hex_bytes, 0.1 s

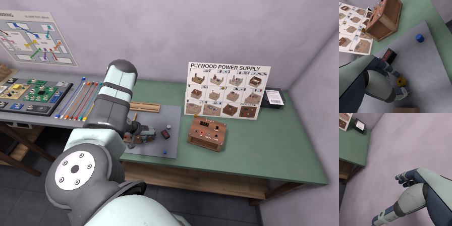R 521 215 -184, 0 100 0, 69 0 73, 81, tips 13 -10 103, 18 89 104, 3 90 105, -11 90 102. L -100 741 403, 0 100 -1, -92 0 -39, 16, tips 13 -19 104, 13 -60 105, 5 -37 62, -9 -34 55. Base. Head 43 52. Camera 765, 0 79 62, 100 0 0

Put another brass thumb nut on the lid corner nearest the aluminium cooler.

800800800800800800000800800800800800800800800800800800800800800800800800800DB88017DF80080181D800800800800800800800800800800800800
